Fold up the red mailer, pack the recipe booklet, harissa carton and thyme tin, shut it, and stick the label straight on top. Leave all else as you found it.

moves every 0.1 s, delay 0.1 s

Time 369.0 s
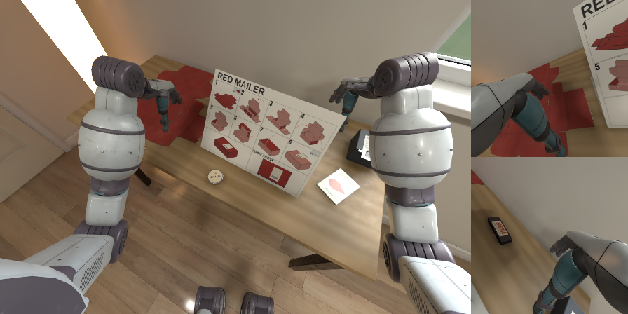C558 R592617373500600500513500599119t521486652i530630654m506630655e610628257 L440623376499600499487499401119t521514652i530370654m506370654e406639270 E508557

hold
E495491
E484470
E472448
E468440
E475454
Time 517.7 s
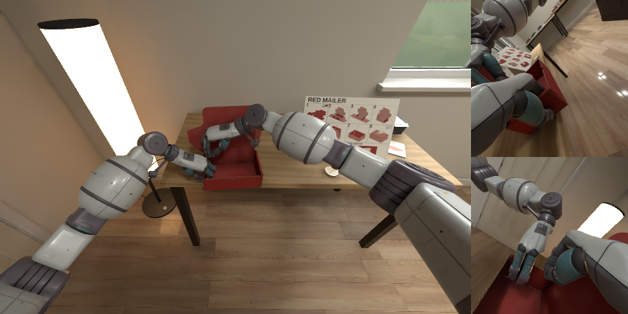C543 R472628391466594506406465503000t521552653i530565655m506565654e600586315 L464651377509598518401510494004t522441651i529417653m506417653e384623273 E500543

R496515500t502514495i499489496m500497499e495507499
R499505500t501505498i499495498m500501500e499503499
Rt500500499i499498499m500502501e501501500
Rt500500499 L500500500
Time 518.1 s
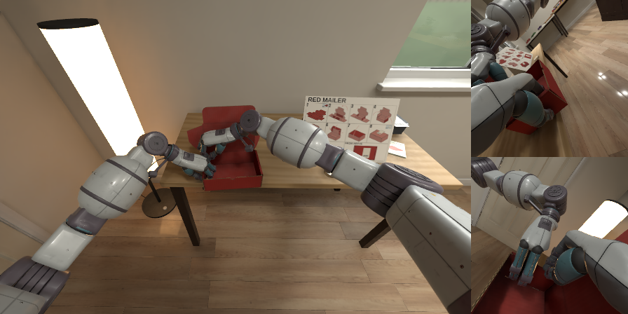C543 R470633391466594506406466503000t521552653i531565655m506564653e596589315 L464651376509598518401510494004t522441651i529417653m506417653e384623273 E500543

hold
hold
R501499500
Li500513497m500508497
R500499500
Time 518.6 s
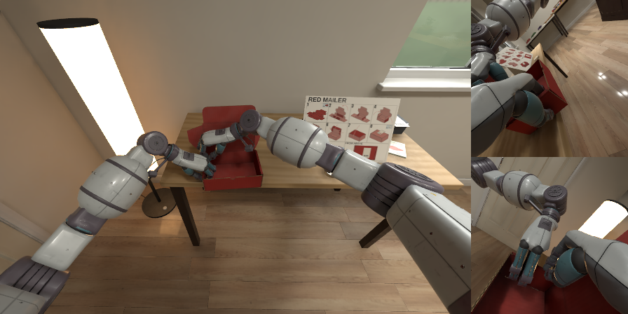C543 R470633391466594506406466503000t520551652i530565655m506565654e596589315 L464650376509598518401510494004t522441651i529417653m506417653e384623273 E500543

hold
hold
R497499500498498500500
R495499499496497500500
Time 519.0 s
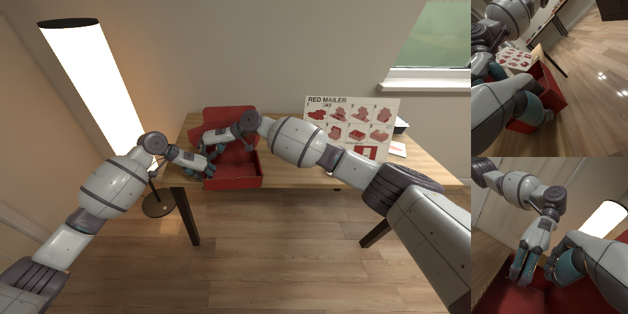C543 R470632391466594507406466503000t520551652i530565655m506565654e596589315 L464650376509598518401510494004t522441651i530417654m506417653e384623273 E500543

R496501499
R499503499
R500504499
R501506500
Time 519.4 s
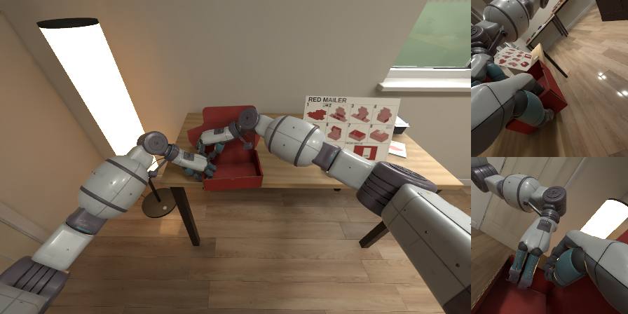C543 R469633390466594502406466502000t520551652i530565655m506565654e594589316 L464650376509598518401510494004t522441651i530417654m506417653e384623273 E500543

R501508500
R500508500499500500500 Li500514496m500509497
R500507500
hold
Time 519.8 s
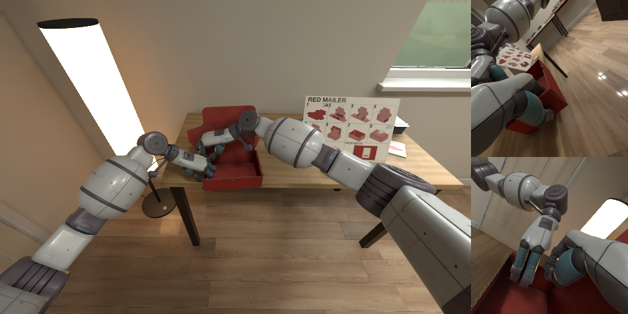C543 R469634391465594502406465502000t520551652i530565655m506564653e593590316 L464651376509598518401510494004t522441651i530417654m506417654e384623273 E500543

hold
R499509500
R499511500
R499513499t501503500
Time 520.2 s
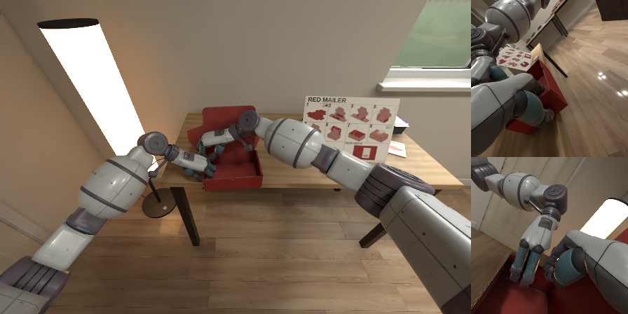C543 R468635391465594502406465502000t520551652i530565655m506563652e593591316 L464651377509598518401510494004t522442651i530418654m505417654e384623273 E500543

R500515499i500496500
R500516500
Ri500497499
hold
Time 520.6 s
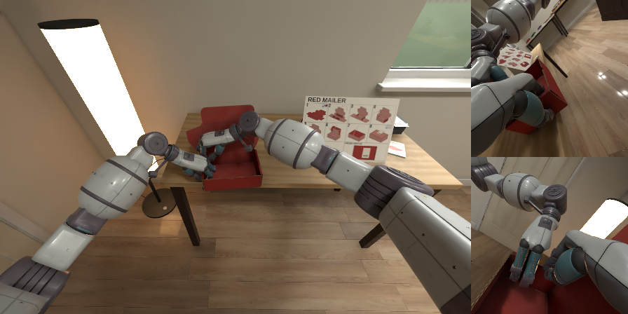C543 R468635391464593502407464503000t520550653i531564656m506564653e592591316 L464651377509598518401510494004t522442651i530418654m505418654e384624273 E500543

Rt501503499i500499499
R499515499t501504499i500498499
hold
Ri500499499
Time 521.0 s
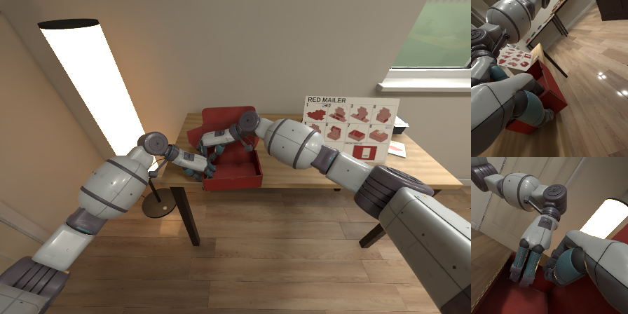C543 R469635391464593502407464503000t520549653i530562655m506563653e592591316 L464651377509598518401510494004t522442651i530418654m505418654e384623273 E500543

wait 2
Rt501504498
hold
Ri500500499
R499514499i500503501 Lt503485494m501509496
R499505499t500499500i501508502m500507502e500496501 Lt503487495i500513496m501508496
R499492499t500486500i501517502m500512501e503490503 Li500512496
R504481499501502499500t501479501i502525501m500525503e512487501 Lt502488496m500507497
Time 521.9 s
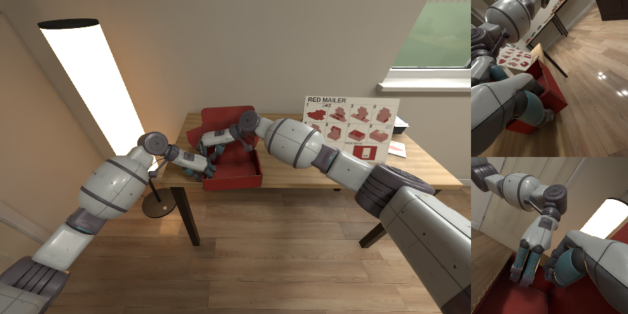C543 R469634391465594502406465503000t520548653i531564655m506567654e593591316 L464651377509598518401510494004t522442651i530418654m506418654e384624273 E500543

R513472497503504500500t501477500i500524499m500517500e523487496 L500499500t501489496
R530472494505508502500t500486500i499516499m500515500e541488486
R543477490506511504500t500494500i499507499e555491475
R551483489507513504500i499502499 Li499511497
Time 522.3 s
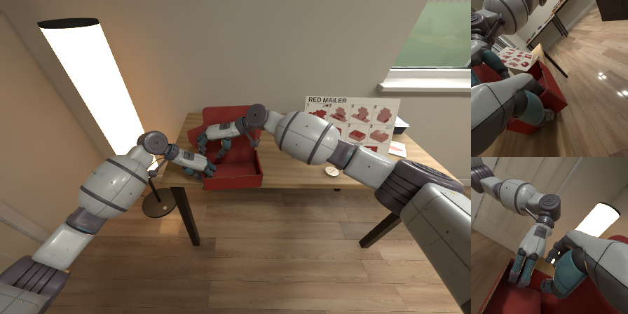C543 R477624389465593509407464509045t521525653i531591656m506589654e603586314 L464650377509598518401510494004t522442651i530418654m506417654e384623273 E500543

R551482490507514504500
R547480492505515503500 L498500502
R544478494503516502500t501501500i500499500e544480471 L495501505
R537476498499517502500e535477478 L491500511500501500500
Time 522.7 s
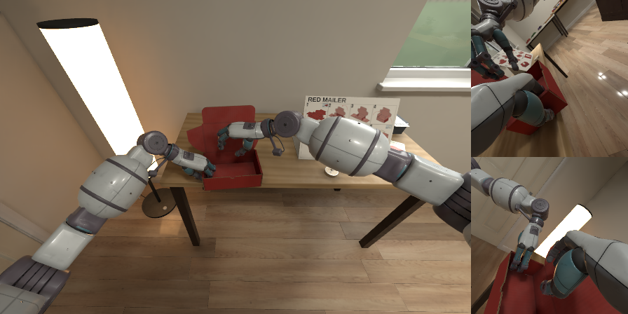C543 R497616386464590525413458525047t521524653i530592655m506591654e626581300 L463650377509598518401510494004t522442651i529417654m506417654e384623273 E500543

R531475502496517501500 L488500516
R526476504493517500500 L484501521500501500500
R524475506493517500500 L480501525500501500500
R523474505493517500500 L477500529500502500500
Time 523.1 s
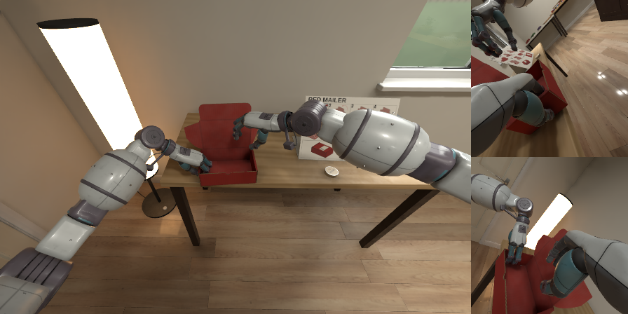C543 R510605387470591528422460548046t521525653i530591655m506592654e637573293 L458650384509598518401510496004t522442651i529417654m506417654e385621277 E500543

R523475505492517500500 L476500531
R520476511493517500500 L476499533500502500500
R515478519493517500500 L475500534501502500500
R504485531494514500500e485492519 L475500534501502500500
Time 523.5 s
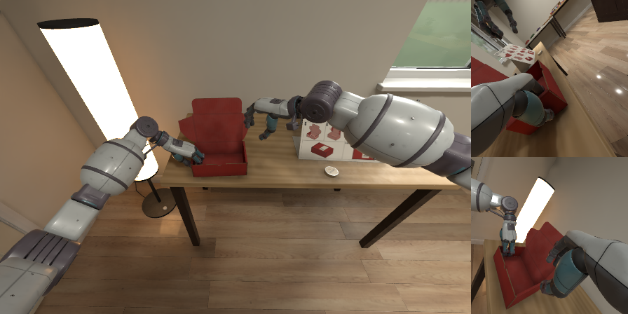C543 R519595391476594525437466569046t521525653i530591655m506592654e640569291 L448650398510598517401510499004t522442651i529417654m506417654e387616286 E500543

R492493541496510500500e474495528 L475501533
R484499547497507500500e467498532 L477500531500501500500
R482501547498505500500 L478500529500502501500
R482501547499505499500 L481499525
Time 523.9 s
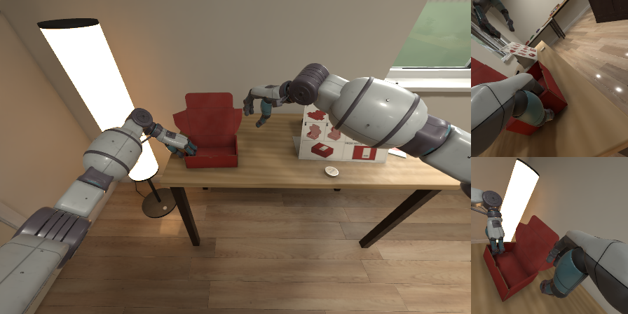C543 R517592407479595521447471580046t521525653i530591655m506592654e631567301 L438651410511598517401511502004t522442651i529417654m506417654e392608296 E500543

R482502546499505499500 L485499520501501500500
R481501546499505500500 L488499514
R481501546499505500500e460495526 L492499510
R481501547499505500500e458492526 L496500505
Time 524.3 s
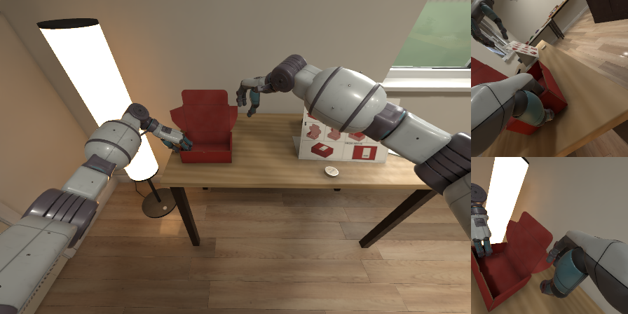C543 R509593426480596520453473584046t521525653i530591655m506592654e615567313 L432650418511598517401511503004t522442651i529417654m506417654e396601304 E500543

R482501547499505500500e456492524 L499500502
R482503546499505499500e452493523
R481501545499505499500e450491521
R486502531500504500500e464493514
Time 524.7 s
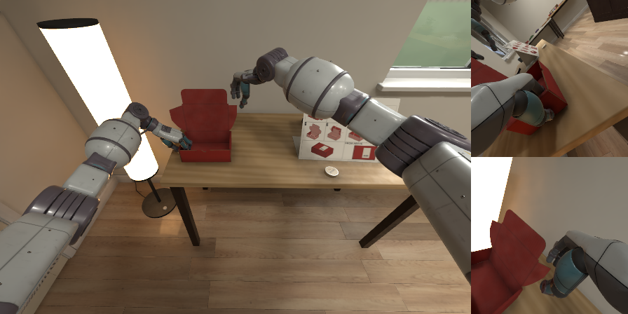C543 R502593446482597518459476588046t521525653i530591655m506592654e597563323 L431650419511598517401510503004t522442651i529417654m506417654e397599306 E500543

Re485498506
R500500502
hold
hold
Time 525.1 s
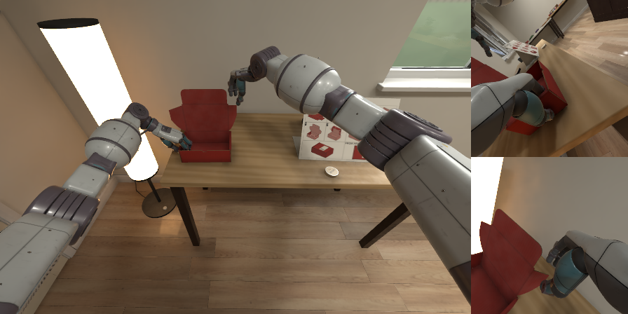C543 R500593451482597518461476589046t521525653i530591655m506592654e588561327 L431650419511598517401510503004t522442651i529417654m506417654e397599306 E500543

hold
hold
R498501501 L498501500
hold
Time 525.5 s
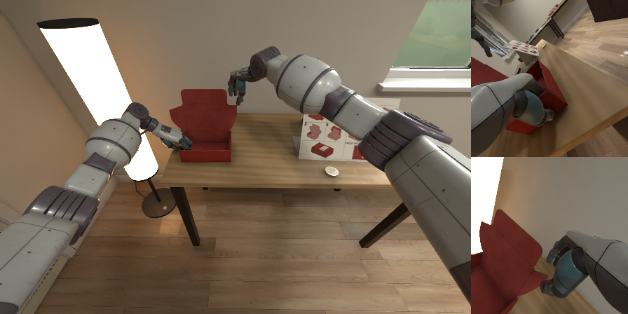C543 R500593451482597519461476589046t521525653i530591655m506592654e588561327 L431651419511598517401510503004t522442651i529417654m506417654e397599305 E500543

hold
hold
R498509504500498499500t500498500i500502500m500502500
R495518508500495499500
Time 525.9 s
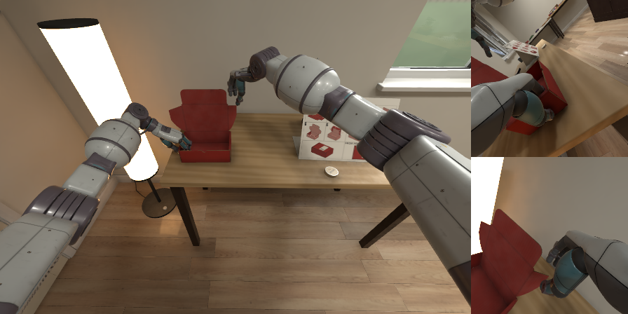C543 R499594452482597519461476589046t521525653i530591655m506592654e587561327 L431651419511598517401510503004t522442651i529417654m506417654e397599306 E500543

R494524510499494499500
R494523509500495499500
R495522507
R495522504500499500500
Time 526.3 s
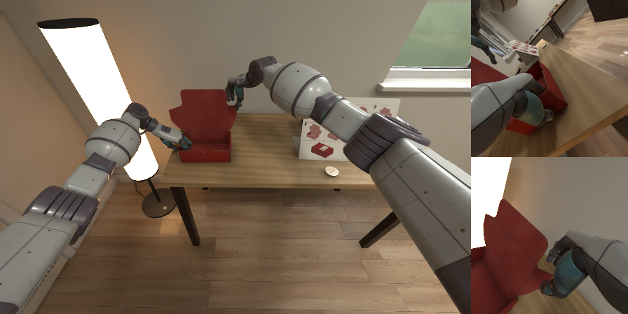C543 R497603455483597517454477586050t521523653i530593655m506593655e581564328 L431651419511598517401510503004t522442651i529417654m506417654e397599305 E500543

R496520504
R496519503
R498513502
hold
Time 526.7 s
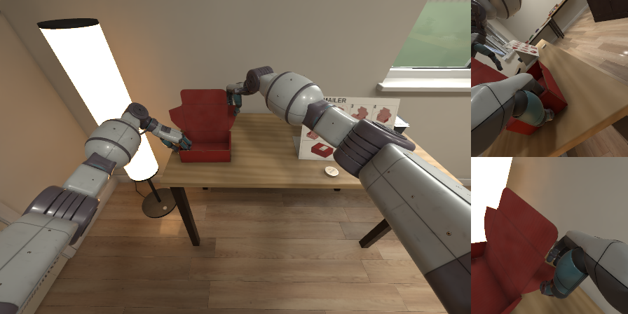C543 R495611457482597516454477586050t521523653i530593655m506593655e576568328 L431651419511598517401510503004t522442651i529417654m506417654e397599306 E500543

hold
hold
R500500500
hold
R500500500
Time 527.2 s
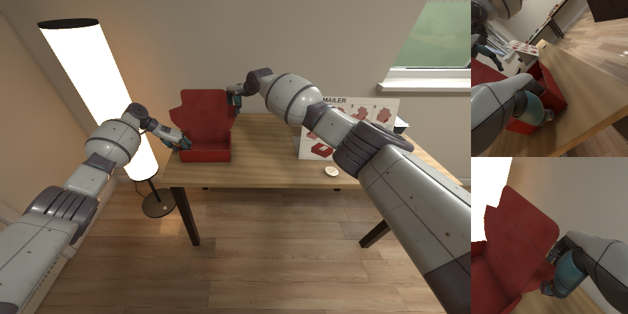C543 R495611457482597517454477586050t521523653i530593655m506593655e576569328 L431651419511598517401510503004t522442651i529417654m506417654e397599306 E500543

R501500500
hold
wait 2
R501500499t500504500i500496500m500496500
R501500498500501500500t500506500i500494500m500495500
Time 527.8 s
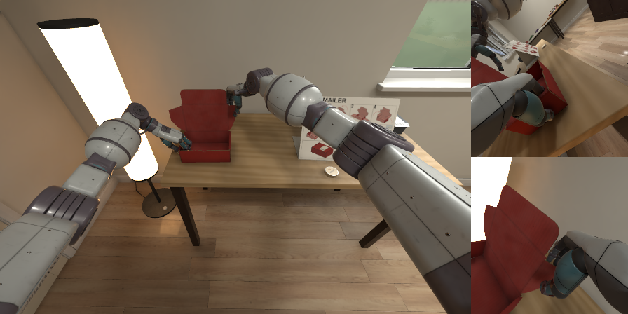C543 R495612457482597517454477586050t521523653i530593655m506593655e576569328 L431651419511598517401510503004t522442651i529417654m506417654e397599306 E500543

R502500497500503500500m500495500
R503500496499505501500t500505500i500494500m500495500e509498499
R503500496498507502500t500504500i500494500m500495500e509497499
R503500497498509502500t500504500i500494500m500495500
